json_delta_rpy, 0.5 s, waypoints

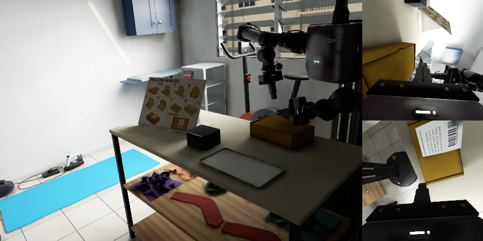R 380 -69 974, -8 21 -97, 100 -3 -9, 0. L 476 84 950, 13 -96 -25, 4 -25 97, 0. Base. Camera 1301 976 1337, -35 -88 -32, -91 40 -9

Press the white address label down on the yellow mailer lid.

{"right": {"position": {"x": 0.3, "y": -1.2, "z": -0.3}, "rotation": {"roll": 0.1, "pitch": 0.0, "yaw": 0.0}}, "left": {"position": {"x": 0.3, "y": -1.3, "z": 0.0}, "rotation": {"roll": 0.1, "pitch": 0.0, "yaw": 0.0}}, "base": {"forward": -0.1, "left": -0.4, "turn_left": 2.9}}
